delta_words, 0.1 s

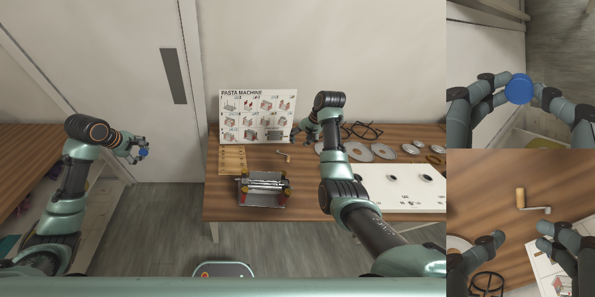R 364 519 495, 0 99 14, -92 -5 39, 34, tips 0 -26 146, 12 25 146, -12 25 147. L -326 481 395, 10 91 41, -9 42 -90, 21, tips 0 20 145, 12 -17 146, -12 -19 145. Base. Head 0 49. Camera 671, 0 76 65, 100 0 0

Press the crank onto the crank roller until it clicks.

R right 2 down 1 tipaway 0 open 1t500500500i500500501m500501500 L right 3 up 1 tipaway 0 close 15t500465482i500528487m500532482 B497515501 E500500
